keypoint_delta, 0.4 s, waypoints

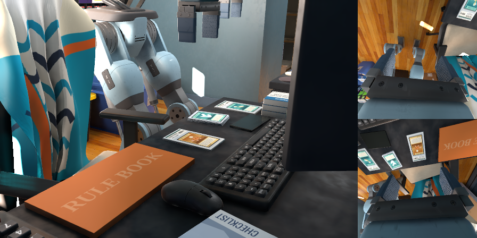R 46 83 815, 0 100 0, -53 0 -85, 94. L 187 65 1353, 0 100 0, -53 0 -85, 94. Camera 341, 0 33 94, 100 -1 0

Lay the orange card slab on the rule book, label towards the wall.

R500598500 L500598500
